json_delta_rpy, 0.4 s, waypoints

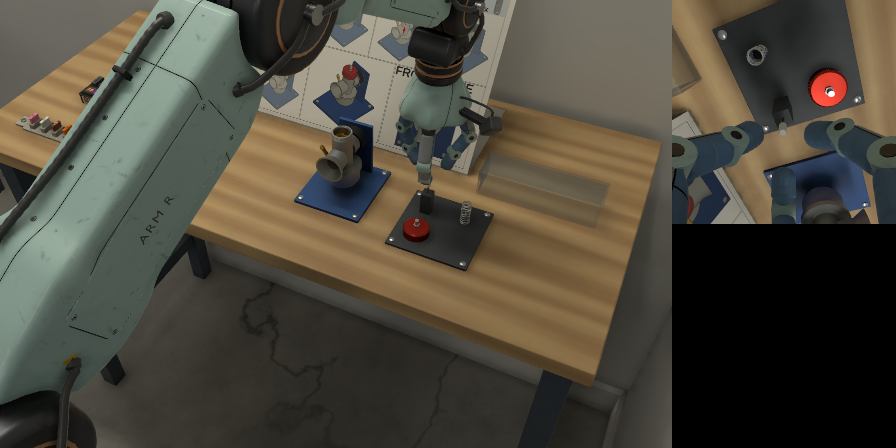R 615 70 918, 0 0 -100, -82 58 0, 32, tips 0 -24 147, 21 12 147, -21 12 147. Base. Camera -19 -341 1556, 51 48 -71, 66 -75 -3

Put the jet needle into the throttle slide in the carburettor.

{"arm": {"position": {"x": 0.2, "y": -0.9, "z": -13.3}, "rotation": {"roll": -0.1, "pitch": -0.1, "yaw": 0.0}, "grip": 0.16, "thumb": {"thumb_x": 0.0, "thumb_y": 6.0, "thumb_z": 0.0}, "index": {"index_x": -4.0, "index_y": -2.0, "index_z": 0.0}, "middle": {"middle_x": 5.0, "middle_y": -2.0, "middle_z": 0.0}}}
